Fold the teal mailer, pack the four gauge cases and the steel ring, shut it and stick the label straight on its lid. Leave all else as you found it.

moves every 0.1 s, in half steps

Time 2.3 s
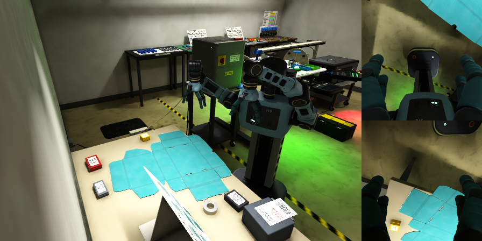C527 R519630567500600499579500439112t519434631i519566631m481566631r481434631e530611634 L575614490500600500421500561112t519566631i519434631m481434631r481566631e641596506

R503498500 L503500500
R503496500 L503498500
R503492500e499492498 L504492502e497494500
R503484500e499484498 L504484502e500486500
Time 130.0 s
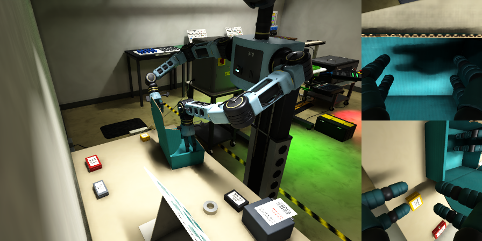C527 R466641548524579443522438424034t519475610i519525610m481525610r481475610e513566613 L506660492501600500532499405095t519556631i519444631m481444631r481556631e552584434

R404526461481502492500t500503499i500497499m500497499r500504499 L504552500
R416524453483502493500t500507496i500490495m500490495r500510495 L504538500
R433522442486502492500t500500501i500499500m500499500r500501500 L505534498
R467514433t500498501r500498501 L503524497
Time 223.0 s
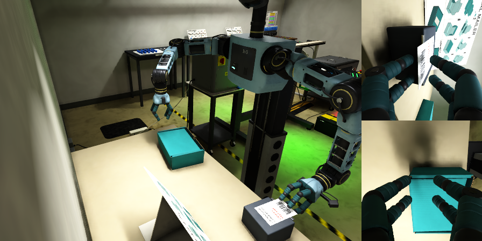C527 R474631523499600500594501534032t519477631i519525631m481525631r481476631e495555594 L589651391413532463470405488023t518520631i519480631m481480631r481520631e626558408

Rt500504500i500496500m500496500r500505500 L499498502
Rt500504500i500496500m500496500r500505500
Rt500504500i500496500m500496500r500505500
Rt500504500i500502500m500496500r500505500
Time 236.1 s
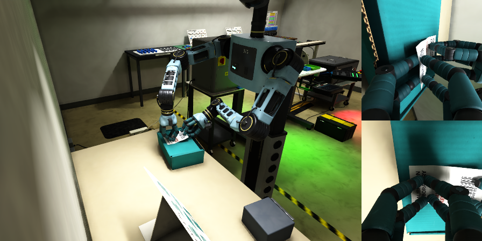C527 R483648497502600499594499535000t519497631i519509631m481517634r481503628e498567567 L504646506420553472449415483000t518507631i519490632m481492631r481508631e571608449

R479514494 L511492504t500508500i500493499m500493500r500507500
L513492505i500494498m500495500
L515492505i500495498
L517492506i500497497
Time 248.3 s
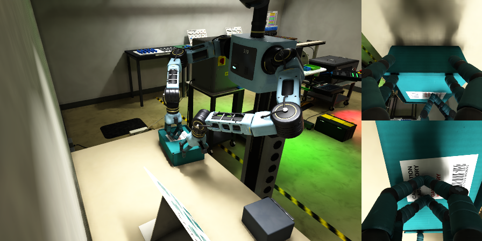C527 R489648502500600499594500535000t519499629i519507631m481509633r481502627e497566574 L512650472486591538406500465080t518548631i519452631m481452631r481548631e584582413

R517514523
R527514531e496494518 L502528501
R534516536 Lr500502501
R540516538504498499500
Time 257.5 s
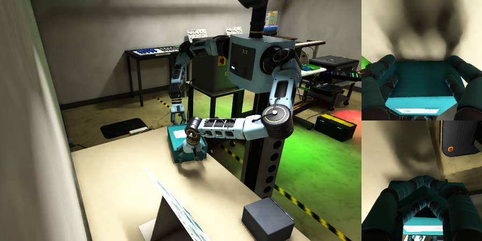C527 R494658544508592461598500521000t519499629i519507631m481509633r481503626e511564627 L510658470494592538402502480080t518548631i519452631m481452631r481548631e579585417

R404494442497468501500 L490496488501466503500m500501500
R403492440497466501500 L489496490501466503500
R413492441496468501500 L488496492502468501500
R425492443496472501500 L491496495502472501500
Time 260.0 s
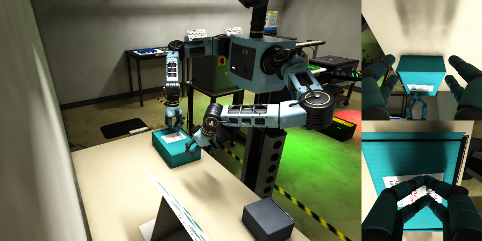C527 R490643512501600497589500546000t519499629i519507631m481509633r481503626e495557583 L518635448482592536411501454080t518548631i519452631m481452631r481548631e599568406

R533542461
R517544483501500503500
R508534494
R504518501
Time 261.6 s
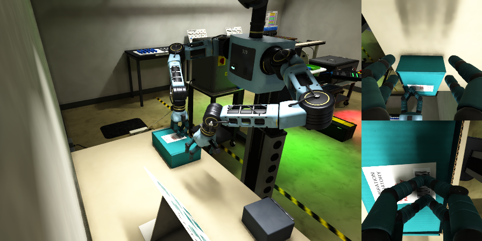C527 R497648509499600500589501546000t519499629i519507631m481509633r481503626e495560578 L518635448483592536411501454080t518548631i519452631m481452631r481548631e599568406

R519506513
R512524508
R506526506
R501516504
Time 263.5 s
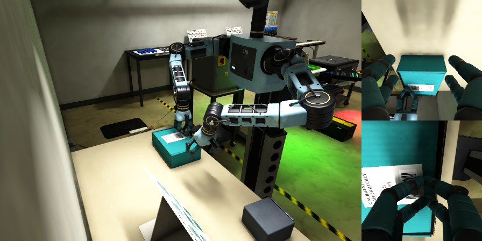C527 R501649511500600499589501546000t519499629i519507631m481509633r481503626e495560580 L519634448482592536411501454080t518548631i519452631m481452631r481548631e599568406

hold
hold
L498498499
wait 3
R501496503 L500500500
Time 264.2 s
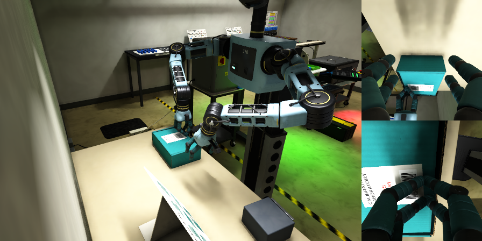C527 R501649511500600499589501546000t519499629i519507631m481509633r481503626e495560580 L518634448482592536411501454080t518548631i519452631m481452631r481548631e599568406

R501474504
R497452514
R491436524
R493446525499502502500
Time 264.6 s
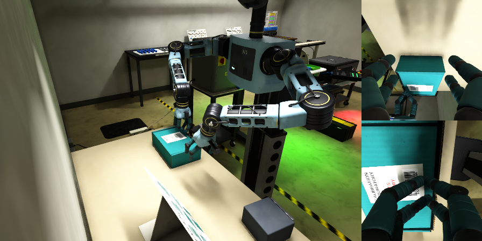C527 R501644512499600500589501546000t519499629i519507631m481509633r481503626e495557582 L518634447482592536411501454080t518548631i519452631m481452631r481548631e600568405

hold
hold
R499496502500500500500
hold
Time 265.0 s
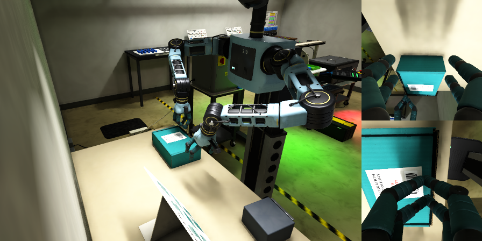C527 R500640514499600499589502546000t519499629i519507631m481509633r481503626e494555585 L518634448482592536411501454080t518548631i519452631m481452631r481548631e600568405

hold
R485488541499500504500t500526480i500459465m500453459r500532471e500478540
R467476582497500508500t500514490i500472479m500466475r500519485
R449466613495500509500t500486501i500503497m500499495r500487502
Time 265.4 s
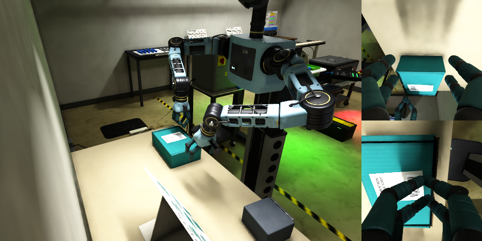C527 R498638518497600499589503546000t519498629i519507631m481509633r481503626e495552589 L518634447482592536411501454080t518548631i519452631m481452631r481548631e600568405

R444460627494500511500t500470503i500528501m500525499r500462505
R443460630494500511500t500467502i500531502m500529499r500461505
R443460630496500511500
R443460630497500509500t500489499m500513499
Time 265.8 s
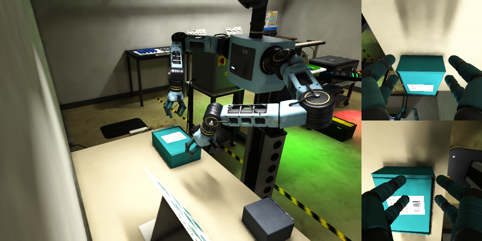C527 R489632538491599495589510545051t519466631i519533632m481533632r481468631e500548611 L518634448482592536411501454080t518548631i519452631m481452631r481548631e600568406

R445460623497500509500e568488613
R461472592
R479484554
R492494523501500503500
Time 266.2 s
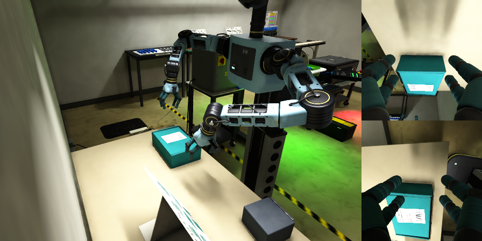C527 R482627553488599493588514545059t519462631i519537631m481538631r481463631e509547626 L518634448482592536411501454080t518548631i519452631m481452631r481548631e600568406

hold
R499498502
hold
R501500496t500505500i500495500m500495500r500505500
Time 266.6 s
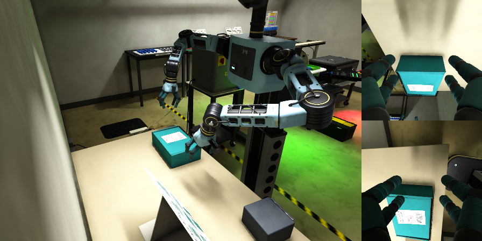C527 R481627554487599493588515545059t519462631i519537631m481538631r481463631e510547627 L518634447482592536411501454080t518548631i519452631m481452631r481548631e599568406

R505510462501500498500
R507522420502500494500t500505500i500495500m500495500r500505500
R509532384503500491500t500505500i500495500m500495500r500505500
R509536367505500491500t500505500i500495500m500495500r500505500
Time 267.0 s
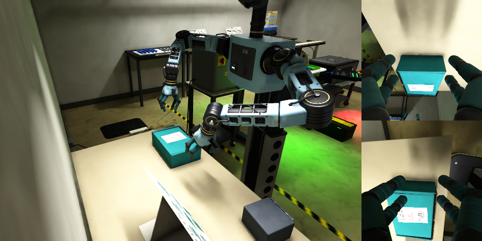C527 R482630545489599495588512545048t519468631i519532631m481533631r481468631e503547617 L518634448482592536411501454080t518548631i519452631m481452631r481548631e599568406

R511536362505500491500t500505500i500494500m500495500r500505500e444514355
R513536362503500491500t500505500i500494500m500495500r500505500
R515534363503500491500t500505500i500494500m500495500r500505500
R514536365503500491500t500505500i500494500m500495500r500505500
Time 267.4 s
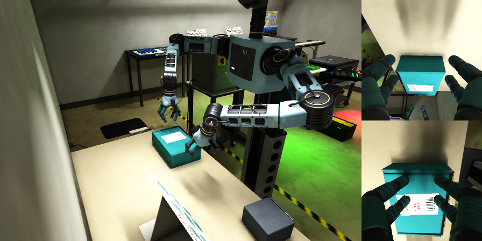C527 R483636524495600498589505546035t519474631i519526631m481527631r481473631e495550595 L518634447482592536411501454080t518548631i519452631m481452631r481548631e600568405

R514538371503500492500t500505500i500494500m500495500r500505500
R513540381500500494500t500505500i500494500m500495500r500505500
R512544402t500505500i500494500m500495500r500505500
R510546425t500505500i500494500m500495500r500505500e516536419
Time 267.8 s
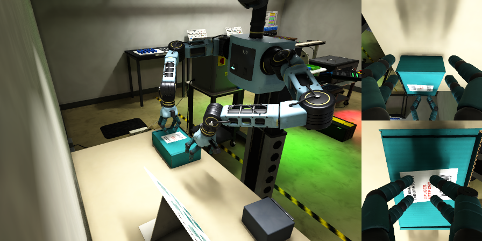C527 R484642505500600501589500546022t519481631i519519631m481521631r481479631e495557575 L518634447482592536411501454080t518548631i519452631m481452631r481548631e600568405

R508550454t500505500i500494500m500495500r500505500
R504548478t500505500i500494500m500495500r500505500
R502536494t500505500i500494500m500495500r500505500
Rt500505500i500494500m500495500r500505500
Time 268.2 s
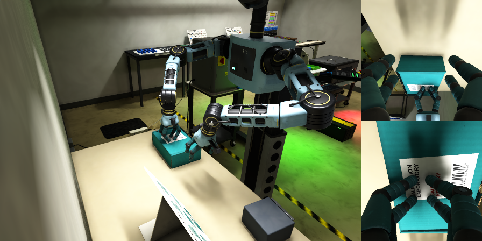C527 R485648499499600500589501546010t519487631i519513631m481516631r481485631e497561567 L518634447482592536411501454080t518548631i519452631m481452631r481548631e600568405

Ri500494500m500495500
R499514502t500505500i500494500m500495500r500504500
R494500498t500505500i500494500m500495500r500504500
R487486493t500505500m500495500r500504500
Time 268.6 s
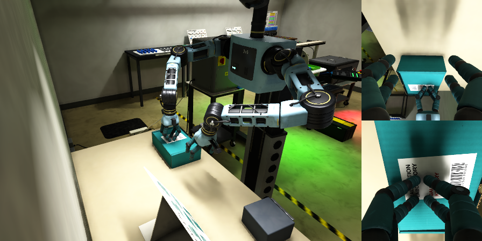C527 R485648499499600500589501546002t519492631i519510632m481510631r481488631e497562567 L519634448482592536411501454080t518548631i519452631m481452631r481548631e599568406

R477484487t500504500i500494499m500495500r500504500
R473488486m500495500r500504500
R480504491i500497499m500497500r500504500
R491520497m500498499r500501499
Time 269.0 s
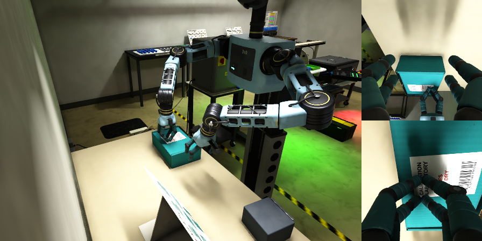C527 R481647496499600500589501546000t519494632i519507632m481506632r481492631e498562565 L518634447482592536411501454080t518548631i519452631m481452631r481548631e600568405

R497524501t500514493i500479489m500481489r500519490
Rt500524485i500464474m500466475r500533476
Rt500530477i500456461m500459462r500541464
Rt500529478m500460463r500540465
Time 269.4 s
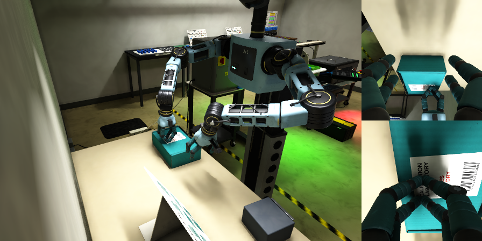C527 R481648496499600500589501546000t519496630i519506631m481504630r481494630e498563564 L519634448482592536411501454080t518548631i519452631m481452631r481548631e599568406

hold
hold
hold
hold
R499490504
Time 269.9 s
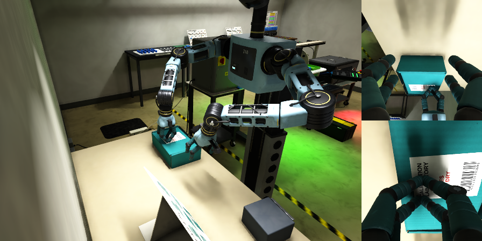C527 R481648496499600500589501546000t519497630i519505630m481503630r481494630e498563564 L518634448482592536411501454080t518548631i519452631m481452631r481548631e599568406

R499466510
R496444530497500501500e483460541
R496432547t500528479e481448559
R498448548
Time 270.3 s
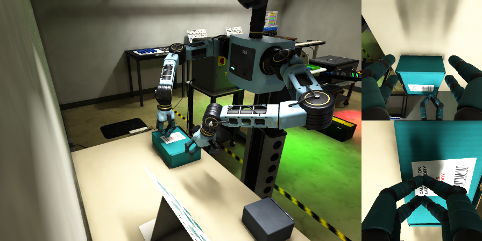C527 R480641500498600499589502546000t519497630i519506631m481503630r481494630e496559569 L518634447482592536411501454080t518548631i519452631m481452631r481548631e600568405

R501468532499500502500
hold
hold
hold
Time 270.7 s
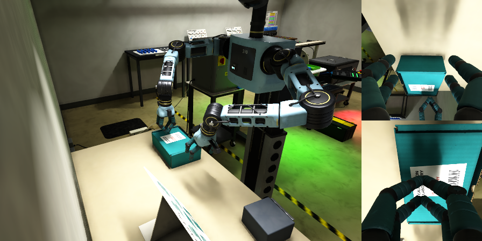C527 R480639503498600499589503546000t519497630i519506631m481503630r481494630e495555573 L518634447482592536411501454080t518548631i519452631m481452631r481548631e600568406

hold
hold
hold
hold
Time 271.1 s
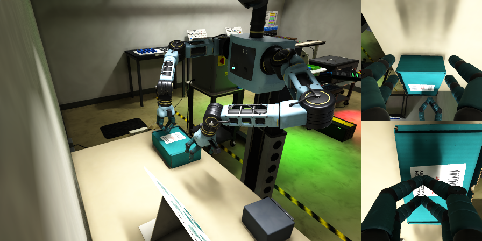C527 R480638503498600499589503546000t519497630i519506631m481503630r481494630e495555573 L518634447482592536411501454080t518548631i519452631m481452631r481548631e600568405

R501500504
hold
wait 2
R495488549499500504500t500527480i500458463m500461465r500539466
R488476593496500505500t500515490i500470479m500474480r500527481
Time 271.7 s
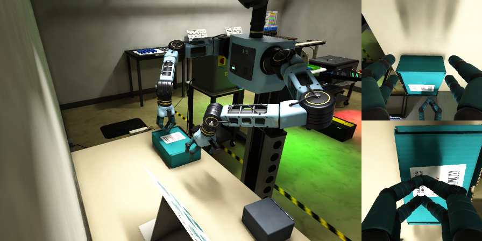C527 R480638504497600499589503546000t519497630i519506631m481503630r481494630e495555575 L518634447482592536411501454080t518548631i519452631m481452631r481548631e600568405

R480466633495500509500t500488500i500503497m500506498r500496498e495464632
R478462649495500509500t500473502i500529500m500531501r500471501e508462643
R477462653495500509500t500469501i500533501m500533501r500468501e523464650
R479462654495500509500t500476501e535472644
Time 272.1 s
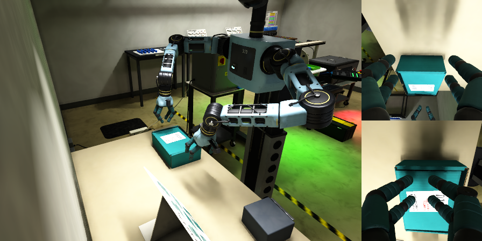C527 R476633525492600496588509546034t519474631i519524631m481524631r481475631e496549596 L518634448482592536411501454080t518548631i519452631m481452631r481548631e600568406

R480462652497500509500m500514500r500487500
R480464646497500509500
R488474606
R492484563
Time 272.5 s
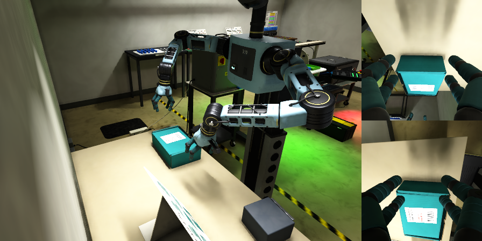C527 R473628546487599493588515545059t519462631i519537631m481538631r481463631e504547618 L518634448482592536411501454080t518548631i519452631m481452631r481548631e600568405

hold
hold
R501500503
hold
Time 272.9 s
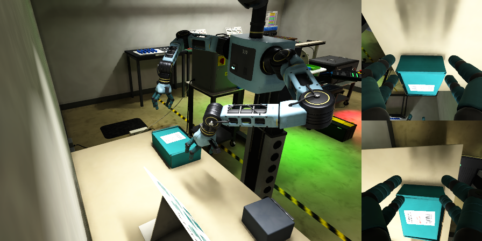C527 R472627550487599493588515545060t519462631i519538631m481538631r481463631e506547621 L518634447482592536411501454080t518548631i519452631m481452631r481548631e599568405

hold
hold
hold
hold
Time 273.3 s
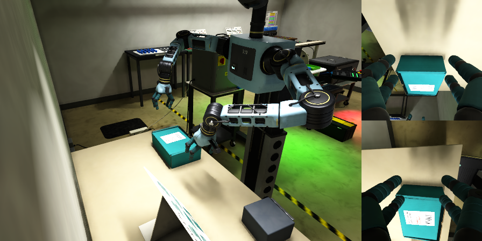C527 R472627550487599493588515545060t519462631i519538631m481538631r481463631e506547621 L518634448482592536411501454080t518548631i519452631m481452631r481548631e600568405

hold
R502498501
hold
hold
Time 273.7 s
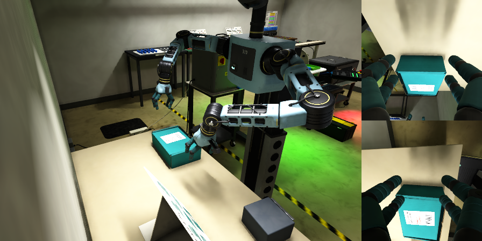C527 R472627550487599493588515545060t519462631i519538631m481538631r481463631e506547621 L518634448482592536411501454080t518548631i519452631m481452631r481548631e600568405

hold
hold
hold
hold
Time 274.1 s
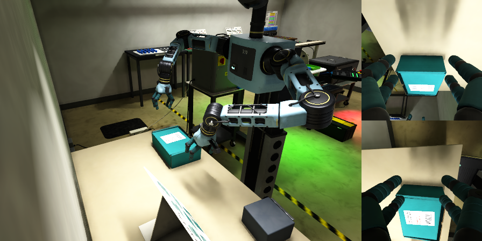C527 R472627550487599493588515545060t519462631i519538631m481538631r481463631e506547621 L518634448482592536411501454080t518548631i519452631m481452631r481548631e600568405

done
